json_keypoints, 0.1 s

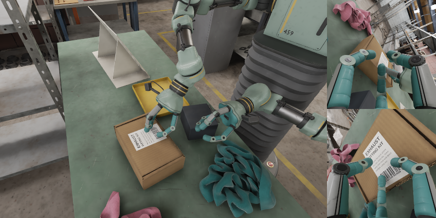R 711 -140 956, 67 0 -74, -74 -1 -67, 40, tips 0 -28 147, 24 15 147, -24 14 146. L 620 -3 1008, 97 -18 -16, 16 -3 99, 26, tips 0 21 147, 19 -11 147, -19 -10 147. Base. Camera 961 183 1460, -48 -52 -71, -76 65 3
{"right": {"points": [630.7, -140.7, 1045.2, 733.3, -140.0, 976.1, 688.5, -140.5, 935.7], "thumb": [0.0, -28.2, 146.7], "index": [24.4, 14.7, 146.9], "middle": [-23.7, 14.4, 146.3]}, "left": {"points": [503.1, 18.5, 1027.1, 623.2, -3.7, 1031.0, 616.0, -2.4, 985.2], "thumb": [0.0, 20.8, 146.8], "index": [18.6, -10.6, 146.9], "middle": [-18.6, -10.4, 147.0]}, "base": [0.0, 0.0, 0.000]}

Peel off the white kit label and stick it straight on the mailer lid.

{"right": {"points": [629.0, -139.6, 1034.5, 731.8, -139.1, 965.7, 687.2, -139.2, 925.3], "thumb": [0.0, -28.4, 146.7], "index": [24.4, 13.6, 146.9], "middle": [-24.0, 14.3, 146.4]}, "left": {"points": [503.7, 18.7, 1026.7, 623.9, -3.5, 1030.5, 616.5, -2.2, 984.5], "thumb": [0.0, 21.4, 147.0], "index": [19.3, -11.3, 146.9], "middle": [-19.3, -10.7, 146.9]}, "base": [0.1, -0.1, 0.000]}
